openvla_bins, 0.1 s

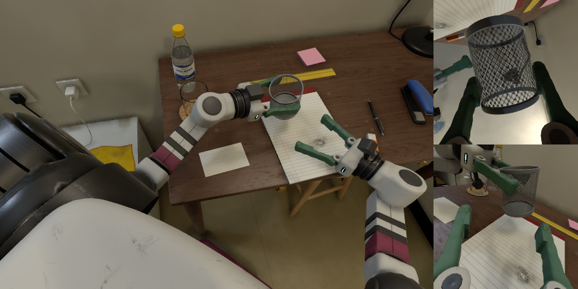R 242 -28 598, -70 -56 45, 71 -61 35, 100. L 172 -127 608, 91 -24 34, -36 -85 38, 80. Camera 604, 0 -50 -87

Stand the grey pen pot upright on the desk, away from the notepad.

128 128 128 128 128 128 254 129 120 130 129 133 117 175
